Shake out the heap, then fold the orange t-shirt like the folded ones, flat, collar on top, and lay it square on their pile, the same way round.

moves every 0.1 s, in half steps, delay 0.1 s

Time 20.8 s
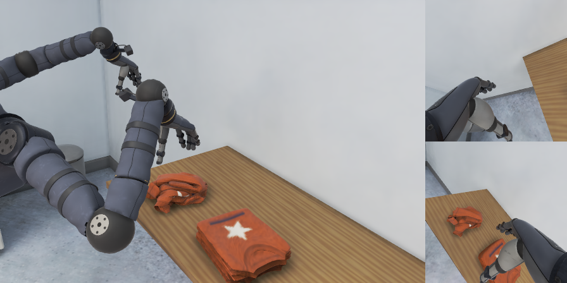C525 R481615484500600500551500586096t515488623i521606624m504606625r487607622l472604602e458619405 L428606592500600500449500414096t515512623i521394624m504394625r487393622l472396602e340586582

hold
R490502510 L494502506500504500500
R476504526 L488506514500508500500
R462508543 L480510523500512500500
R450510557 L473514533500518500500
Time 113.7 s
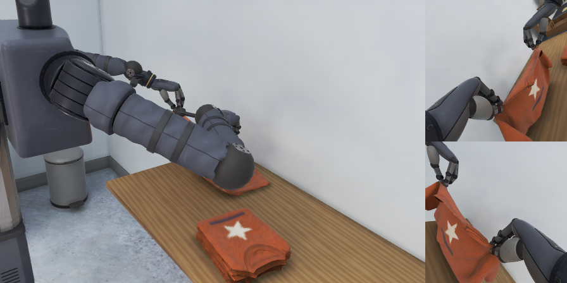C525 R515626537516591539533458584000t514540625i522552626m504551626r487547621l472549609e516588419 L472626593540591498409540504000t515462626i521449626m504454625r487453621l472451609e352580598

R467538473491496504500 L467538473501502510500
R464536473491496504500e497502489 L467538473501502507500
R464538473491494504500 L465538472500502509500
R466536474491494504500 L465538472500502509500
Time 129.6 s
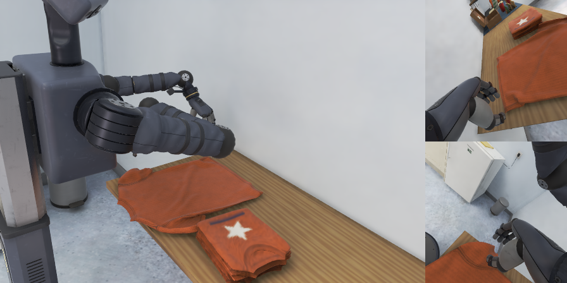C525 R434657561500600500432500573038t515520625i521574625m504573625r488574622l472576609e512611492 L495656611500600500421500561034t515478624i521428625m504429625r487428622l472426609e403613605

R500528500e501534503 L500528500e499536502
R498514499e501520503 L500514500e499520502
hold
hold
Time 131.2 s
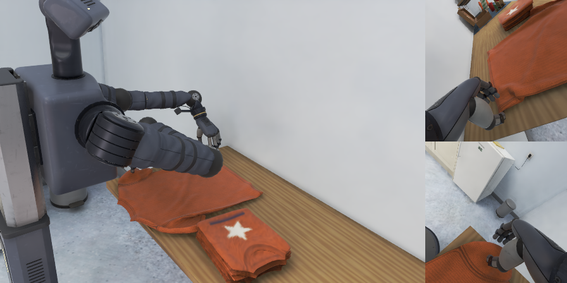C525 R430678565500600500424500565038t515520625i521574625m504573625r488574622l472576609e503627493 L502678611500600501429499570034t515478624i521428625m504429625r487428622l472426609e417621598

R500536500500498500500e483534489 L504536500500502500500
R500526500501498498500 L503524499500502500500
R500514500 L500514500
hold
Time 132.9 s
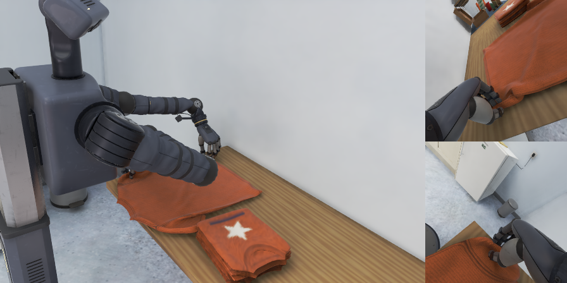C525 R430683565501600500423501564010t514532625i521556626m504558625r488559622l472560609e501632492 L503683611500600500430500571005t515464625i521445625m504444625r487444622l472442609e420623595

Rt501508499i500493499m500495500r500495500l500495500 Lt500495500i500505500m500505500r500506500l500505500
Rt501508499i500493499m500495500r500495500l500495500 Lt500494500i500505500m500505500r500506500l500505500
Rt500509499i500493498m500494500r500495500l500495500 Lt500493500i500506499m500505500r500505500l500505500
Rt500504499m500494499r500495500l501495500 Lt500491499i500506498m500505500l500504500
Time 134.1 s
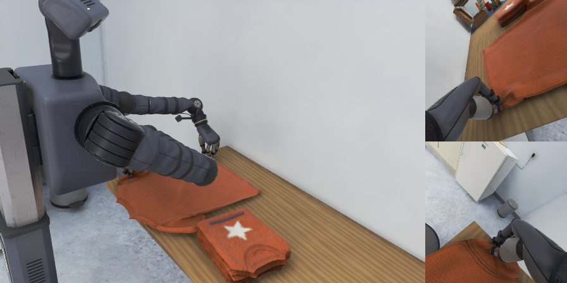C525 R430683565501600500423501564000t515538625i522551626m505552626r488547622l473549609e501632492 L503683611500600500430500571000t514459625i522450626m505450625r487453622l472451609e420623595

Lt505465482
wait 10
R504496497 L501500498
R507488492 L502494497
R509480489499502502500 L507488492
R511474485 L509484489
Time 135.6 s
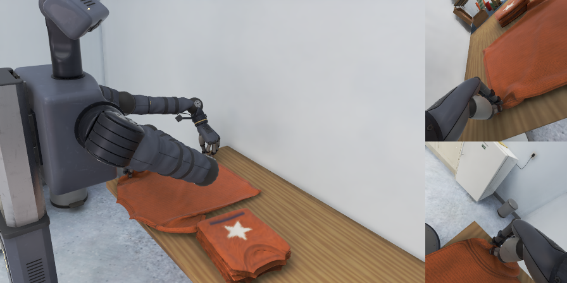C525 R430682564501600500423501564000t515538625i522551626m505552626r488547622l473549609e503631491 L503683611500600500430500571000t515459625i523450626m505450625r487453622l472451609e420622596

R513472484500502500500 L510482487
R514474483500504500500 L509484489
R514478483500504500500 L509484489
R514478483 L510486487
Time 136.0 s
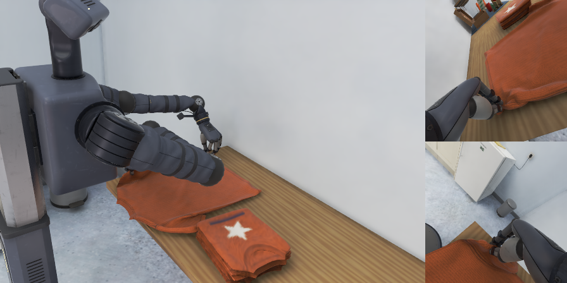C525 R433676561500600500425500566000t515538625i522551626m505552626r488547622l473549609e507629488 L505679608500600500430500571000t515459625i523450626m505450625r487453622l472451609e420622596

R515480481500504500500 L511486485
R515480481500506500500 L511488483
R516482479 L513488484
R516482479498504499500 L513488484
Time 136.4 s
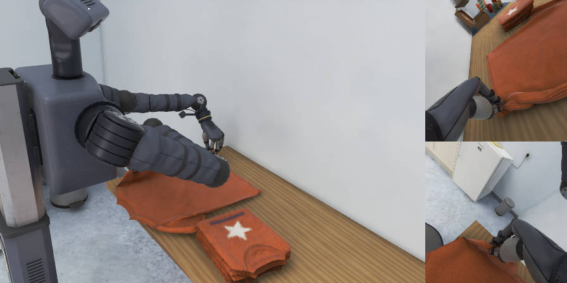C525 R436671557500600500427500568000t515538625i522551626m505552626r488547622l473549609e511628484 L508676605500600500430500571000t515459625i523450626m505450625r487453622l472451609e421621596

R517484477498506499500 L513490484
R517484477 L511490483
R515488481500504500500 L511492485
R511492485 L509494489
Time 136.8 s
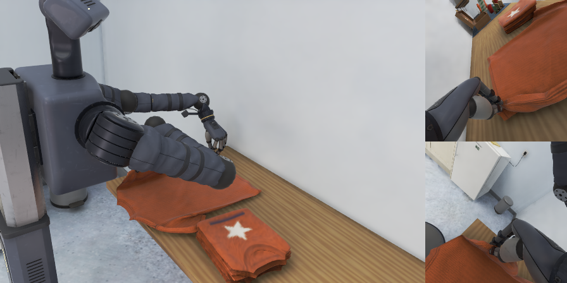C525 R440668552501600500429501570000t515538625i522551626m505552626r488547622l473549609e514627480 L510674602500600500430500571000t515459625i523450626m505450625r487453622l472451609e423621595

R504496493
hold
R500500500 L500500500
hold
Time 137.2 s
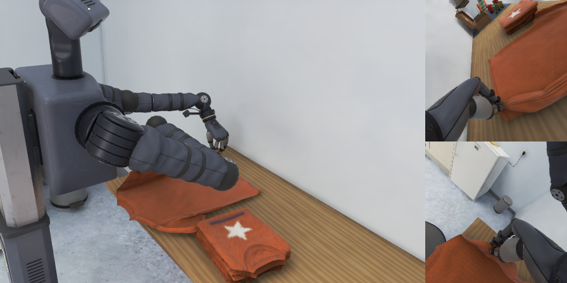C525 R441667551501600500430501571000t515538625i522551626m505552626r488547622l473549609e515627479 L511674601500600500430500571000t515459625i523450626m505450625r487453622l472451609e423621595

hold
hold
R506500494500502500500 L503500495
R512502486 L507500492
R516504479500502500500 L510502487
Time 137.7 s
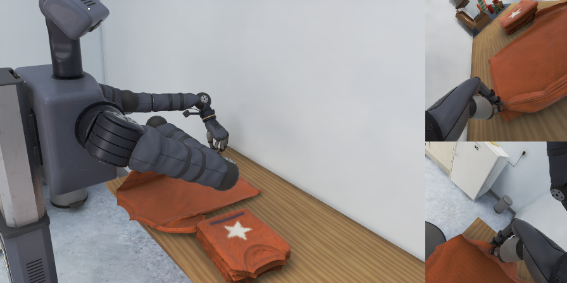C525 R442667550501600500430501572000t515538625i522551626m505552626r488547622l473549609e516627477 L512674600500600500430500571000t515459625i523450626m505450625r487453622l472451609e424621594

R518506476500502500500 L511504483
R518510476500502500500 L511504483
R517512477500504500500 L512504486
R516512479 L511506488
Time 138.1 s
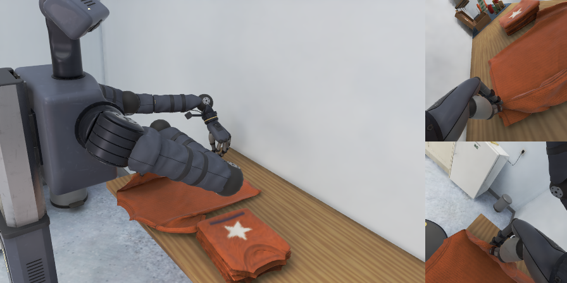C525 R446669545501600500431500573000t515538625i522551626m505552626r488547622l473549609e519628471 L514674597500600500430500571000t515459625i523450626m505450625r487453622l472451609e426621593

R516514479500502500500 L510506487
R515516481500502500500 L510508487
R514520483500504500500 L510510487
R514524483500504500500 L509512489
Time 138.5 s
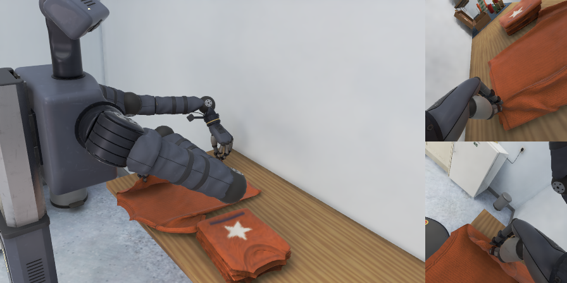C525 R449672541501600500433500574000t515538625i522551626m505553626r488547622l473549609e520629465 L517676594500600500430500571000t515459625i523450626m505450625r487453622l472451609e428622591

R511524483 L508512490
R509520489500502500500 L505512491
R507516492 L504508493
L501504498
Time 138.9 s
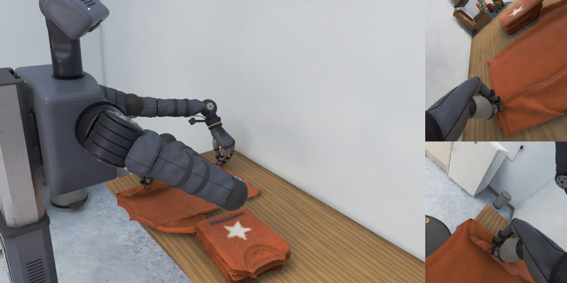C525 R452677538500600500434500576000t515538625i522551626m505553626r488547622l473549609e521631460 L518679592500600500430500571000t515459625i523450626m505450625r487453622l472451609e429623590

hold
R500500500500502500500
L500500500
hold
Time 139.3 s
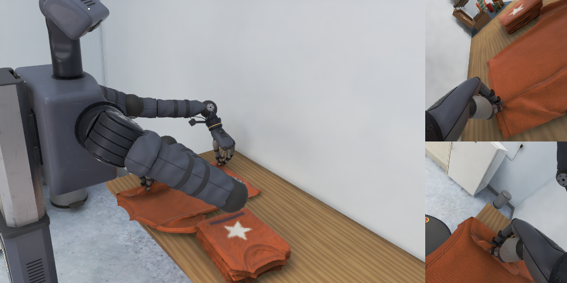C525 R452678538500600500435500576000t515538625i522551626m505553626r488547622l473549609e520631460 L518679592500600500430500571000t515459625i523450626m505450625r487453622l472451609e429623590

hold
hold
R501500498 L505500496
R505500496 L509500491
R507502492 L512500486
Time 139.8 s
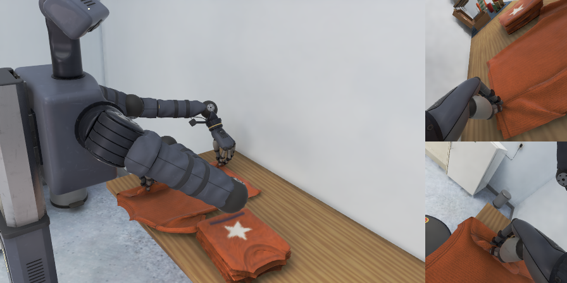C525 R452678537500600500435500576000t515538625i522551626m505553626r488547622l473549609e521631459 L519679591500600500430500571000t515459625i523450626m505450625r487453622l472451609e430623589

R508504490 L514502483
R508504490 L517502482
R507506492 L516504484
R507508492 L513506484
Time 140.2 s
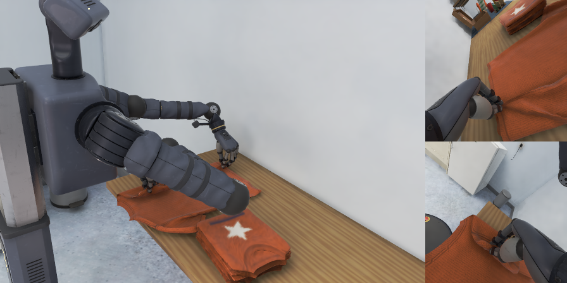C525 R454679535500600500435500576000t515538625i522551626m505553626r488547622l473549609e521631457 L522680588500600500430500571000t515459625i523450626m505450625r487453622l472451609e433623586

R508510493 L513508484
R506510494 L511510488
R505508496 L508508490
hold
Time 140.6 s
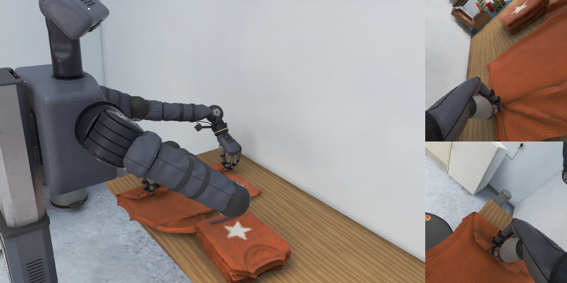C525 R455681534500600500435500576000t515538625i522551626m505553626r488547622l473549609e522631455 L525681585500600500430500571000t515459625i523450626m505450625r487453622l472451609e435623584

L500502500
hold
hold
R502500497l500501500 L502500497i496519491m500509495
R503500495t503524489i498490495m499496497r499506501l498506501 L505500496t503477489i497510495m499502497r500494500l499495501
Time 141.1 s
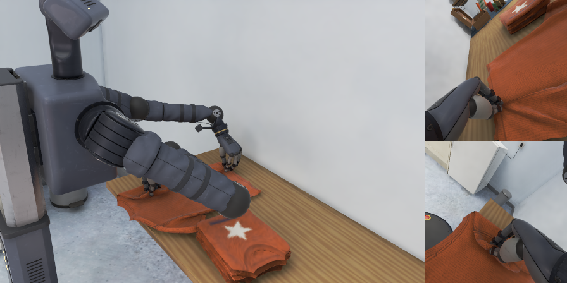C525 R455681534500600500435500576000t515538625i522551626m505553626r488547622l473549609e522631454 L525682585500600500430500571000t515459625i523450626m505450625r487453622l472451609e436623584

R504500493t501501497i499509500m499510499r499515501l498515501 L506500494t501500497i499492500m499489500r499485501l499486501
R506500494t501485499i500518500m499517500r499523500l499521501 L506498494t501517499i500483500m500480501r499478500l500478501
R507500492t501481500i500517500m500515499r500517500l501519500 L505498491t502521500i500480499m501484500r500482500l500483500
R507500492t500481501i500516499m500513500r501508499 L505500491t501520501i500483499m500487500r501490499l501492499e504492500
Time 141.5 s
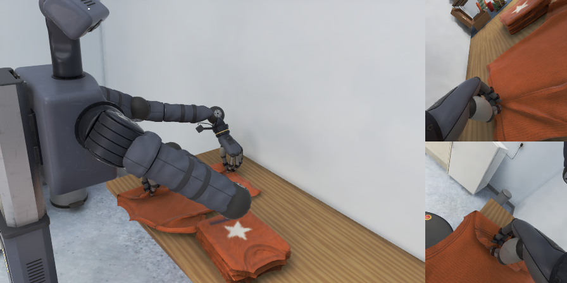C525 R457681533500600500435500576016t515533624i521563626m504564626r486564622l471566610e522630452 L526682584500600500430500571013t515465623i522439626m504436626r486436622l471434610e437623583

R506500494t500492500i500507499m500506500r501506499l501506499 L504500493t500508501i499493500m500495500r501495499l501495499e504494500
R504500493t500498500m500503500 L506498494t500501500m500498500
R510494487t500501500i500499500 L510492487
R516484479r500501500 L515482481i500501500
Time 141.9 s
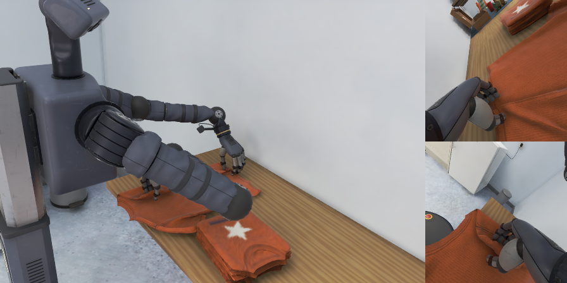C525 R458681531500600500435500576038t515520624i521573625m504573625r487572621l472574609e523629450 L527682582500600500430500571035t515478624i521428626m504428625r487428621l472427609e438622582

R523474471 L516470475
R527466467500504500500e520468463 L514464471500498500500
R526460469500506500500 L509458471500494500500
R525456472500508500500 L507454472500492500500
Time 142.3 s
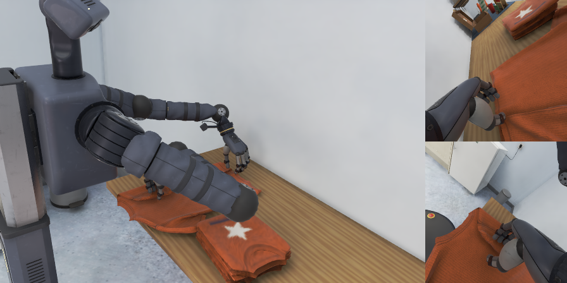C525 R463675525500600500437500577036t515521624i521572625m504573625r487573621l472575609e527624442 L530675576500600500429500571034t515478624i521429625m504429625r487428621l472426609e438620583

R524454474500508500500 L506452473500492500500
R525454472498508499500 L503452474500494500500
R525454472498508499500 L498456474500494500500
R525458472499508502500 L495460476500494500500e489488517
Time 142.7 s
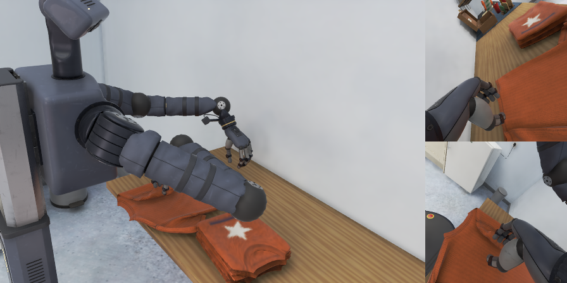C525 R468665519501600500441500581036t515521624i521572625m504573625r487573621l472575609e529617434 L531665571500600501425500567034t515478624i521429625m504429625r487428621l472426609e437619586

R527464472499510502500 L493466480500494500500
R531468469500512500500 L490470481500494500500
R534472468500514500500 L487474482500494500500
R534474468500514500500 L487476482498496499500
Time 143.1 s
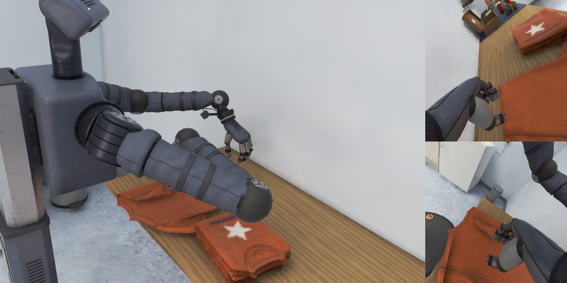C525 R475657512500600500448500585036t515521624i521572625m504573625r487573621l472575609e530611423 L529658566500600501422499563034t515478624i521429625m504429625r487428621l472426609e434617589

R535474469498514499500 L487478482498496499500
R536474468498514499500 L486478483499496502500
R539476467500516500500 L485480485499496502500
R541478463500516500500 L483480486500496500500
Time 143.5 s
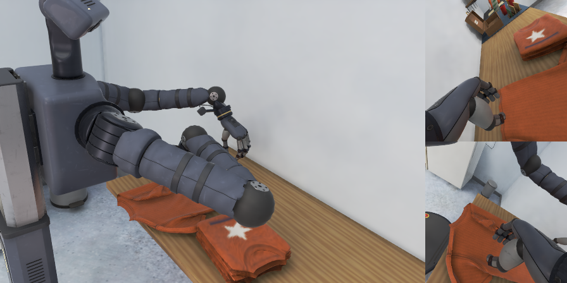C525 R482651505501600500458500591036t515521624i521572625m504573625r487573621l472575609e527604410 L527653562500600500420500561034t515478624i521429625m504429625r487428621l472426609e432617591

R541480463500514500500 L481484485500494500500
R543482464500514500500 L480486487
R545484464500516500500 L478490490500496500500
R544486463500514500500 L477490492500496500500
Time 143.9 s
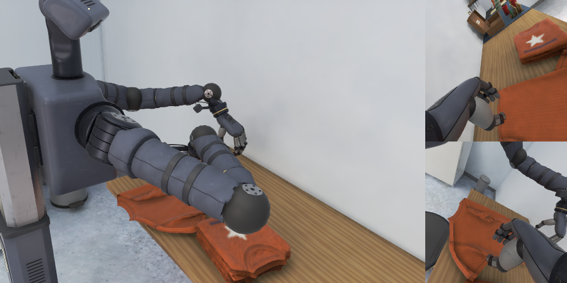C525 R492647497501600501468500595036t515521624i521572625m504573625r487573621l472575609e521597397 L523649559500600500418500558034t515478624i521429625m504429625r487428621l472426609e428617593

R535490469500512500500 L480494491500496500500
R526494478499508502500 L485496494
R515498490497504501500 L492500498
R505500498498502499500
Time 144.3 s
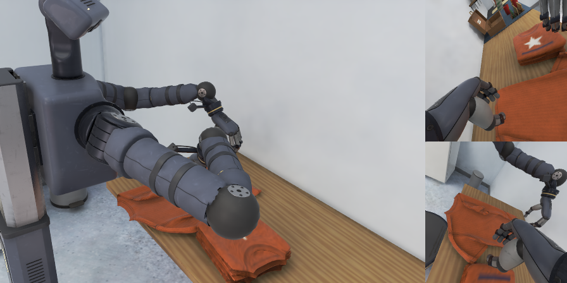C525 R499645491500600500476500597036t515521624i521572625m504573625r487573621l472575609e516594390 L519648558500600501417500556034t515478624i521429625m504429625r487428621l472426609e426617595

hold
hold
R489504512500496500500t500504500i500497500m500496500r500496500l500496500
R476510526500492500500t500505500i500496500r500495500l500495500
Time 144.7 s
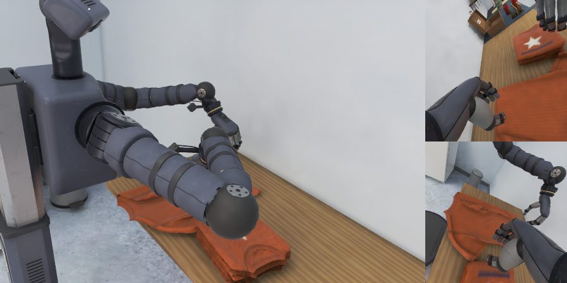C525 R499645492500600500476500597036t515521624i521572625m504573625r487573621l472575609e517594391 L519648558500600501417500556034t515478624i521429625m504429625r487428621l472426609e426617595

R466516541500490500500i500496500m500496500l500495500e534524553
R459518548500486500500t500504500i500496500m500496500r500495500l500495500e538528567
R457520552500486500500t500504500i500496500m500496500r500495500l500495500
R457520552500486500500i500496500m500496500l500494500
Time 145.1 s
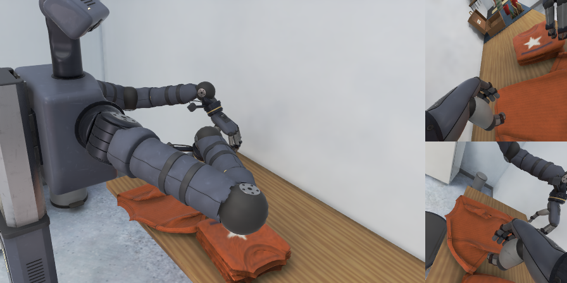C525 R491649501500600500468500595025t515527624i521567625m504567625r487567621l472568609e525601405 L519648558500600501417500556034t515478624i521429625m504429625r487428621l472426609e426617595

R457520549500486500500t500504500i500496500m500496500r500495500l500494500
R457522549500486500500t499504500i500496500m500496500r500496500l501494500
R458522550503486499500t499504500i500496500m500496500r500495500l501495500
R458522550503486499500t500504500i500496500m500496500r500495500
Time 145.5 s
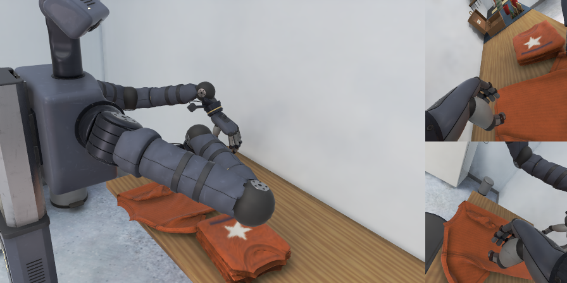C525 R482654512500600500458501591016t515531624i521562625m504562625r487561621l472561609e530609422 L519648558500600501417500556034t515478624i521429625m504429625r487428621l472426609e426617595

R460522551500486500500t500504500i500496500m500496500l500499500
R459522553500488500500t500504500i500496500m500496500r500498500e504524580
R457524552500490500500t501507498i500497499m500499499
R459522553500490500500t500502500i500498500m500498500
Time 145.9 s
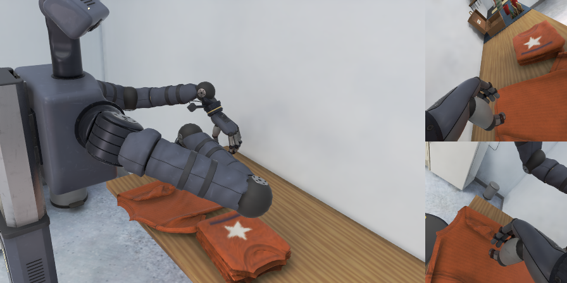C525 R473659523500600500449501586006t515536624i521557625m504558625r487557621l473559609e530615439 L519648558500600501417500556034t515478624i521429625m504429625r487428621l472426609e426617595

R457522552502490501500t501506498i500497499m500499500
R460524551503488499500t501512496i500494498m500496499
R461528549500488500500t500501500i500499500m500501500
R462530548500490500500t500504499i500498500m500499500
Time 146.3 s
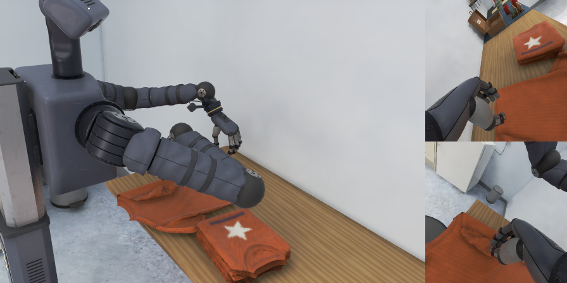C525 R465664534501600500442500582000t516544622i521554624m504555624r487557621l473559609e527620454 L519648558500600501417500556034t515478624i521429625m504429625r487428621l472426609e426617595

R462532548502492501500t500495502i500502501m500501501
R466536545503494499500t500495502
R471544536500496500500
R479550525
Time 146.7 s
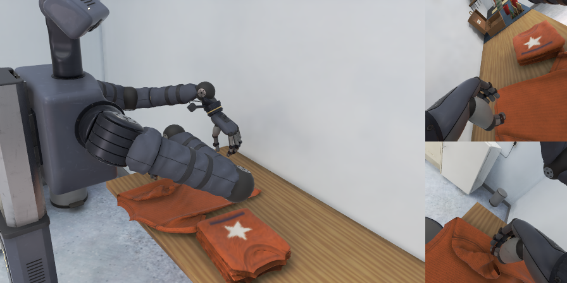C525 R457672544501600500438500578002t515539624i521556625m504556625r487557621l473559609e522626465 L519648558500600501417500556034t515478624i521429625m504429625r487428621l472426609e426617595

R489546512
R497536501
R509520491
R514508483
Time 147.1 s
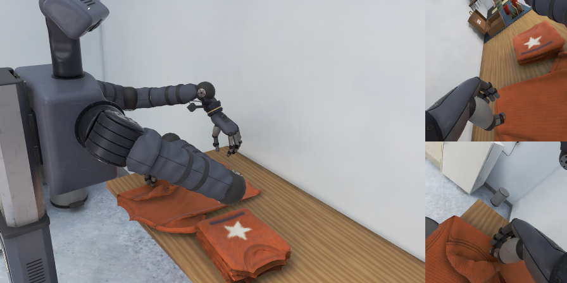C525 R455681546500600499437501578004t515538625i521556625m504556625r487557621l473559609e520630465 L519648558500600501417500556034t515478624i521429625m504429625r487428621l472426609e426617595

R521500475
R525498471e518486467
R528498470e519484465
R528500470
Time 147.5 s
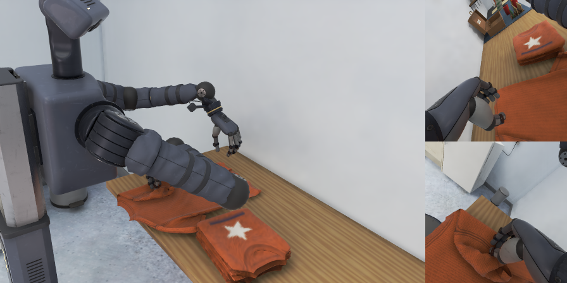C525 R460681541500600500438500578004t515538625i521556625m504556625r487557621l473559609e523627458 L519648558500600501417500556034t515478624i521429625m504429625r487428621l472426609e426617595

R528500470
R528500470
R528500470
R530500471
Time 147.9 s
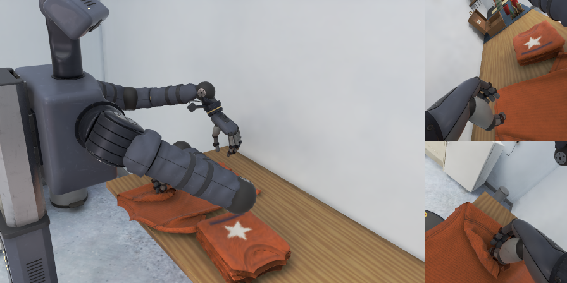C525 R466681534500600500438500578004t515538625i521556625m504556625r487557621l473559609e526625449 L519648558500600500417500556034t515478624i521429625m504429625r487428621l472426609e426617595

R530500471
R530500471
R528500470
R527500472
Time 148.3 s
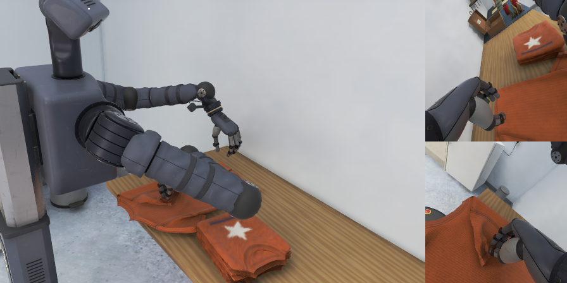C525 R472681528500600500438500578004t515538625i521556625m504556625r487557621l473559609e527622441 L519648558500600501417500556034t515478624i521429625m504429625r487428621l472426609e426617595

R525500471500502500500
R525496471
R523486471500504500500
R521476475500506500500
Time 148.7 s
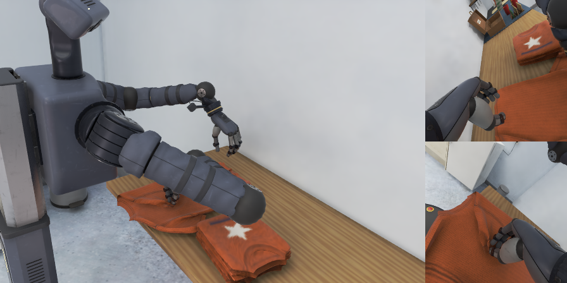C525 R478680522500600500439500579004t515538625i521556625m504556625r487557621l473559609e528619432 L519648558500600501417500556034t515478624i521429625m504429625r487428621l472426609e426617595

R517472477500510500500
R513472477500512500500
R510470478500514500500
R509466480498514499500
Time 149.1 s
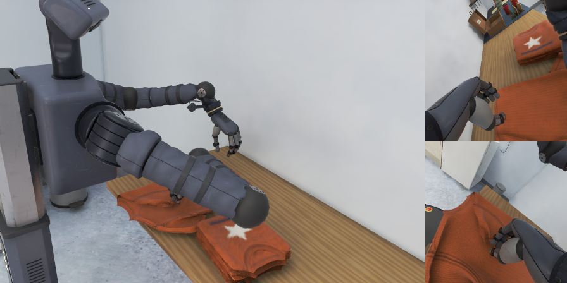C525 R481674517500600501445500583004t515538625i521556625m504556625r487557621l473559609e528615425 L519648558500600501417500556034t515478624i521429625m504429625r487428621l472426609e426617595

R506464481498512499500
R504462484500512500500e503476479
R502468488500510500500
R500476491500508500500
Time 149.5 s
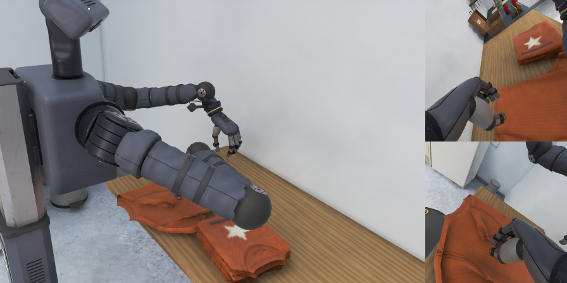C525 R483666513501600500453500588004t515538625i521556625m504556625r487557621l473559609e529611420 L519648558500600501417500556034t515478624i521429625m504429625r487428621l472426609e426617595

R498488495
hold
hold
R503500495500502500500t500496500i500503500m500504500r500504500l500503500 L511504497
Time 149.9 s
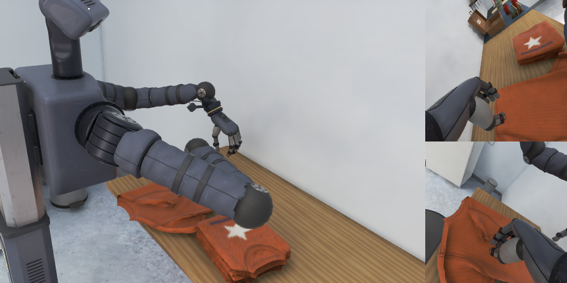C525 R483664512501600500455500589004t515538625i521556625m504556625r487557621l473559609e529610419 L519648558500600501417500556034t515478624i521429625m504429625r487428621l472426609e426617595

R506500485500504500500t500488500i500512500m500512500r500508500l500507500 L525510491500498500500
R508500477500508500500t500484500i500515500m500512500r500514500l499513500 L537514486
R508500473500510500500i500513500m500512500r500512500l500511500 L543518485500498500500
R509500471500510500500r500509500l500509500 L544522486
